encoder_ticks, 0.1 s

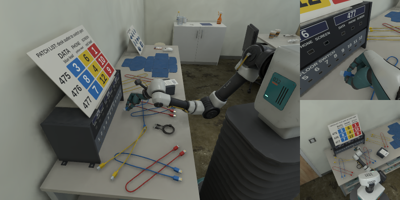R joints 19 13 98 -15 -76 93, 569 -374 103, 61 18 -77, 19 -98 -7, 2, tips 14 35 124, 16 60 125, 6 45 63, -10 43 56, -22 42 51. Torso joints 376. Base. Camera 607 374 683, -17 -79 -58, -98 22 0
2265,2193,3167,1872,1185,3101,2,14,35,124,16,60,125,6,45,63,-10,43,56,-22,42,51,376,0,0,2048

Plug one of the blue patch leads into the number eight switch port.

2291,2148,3123,1753,1156,3177,0,15,43,122,17,52,123,6,45,64,-10,43,57,-22,42,51,376,0,0,2048
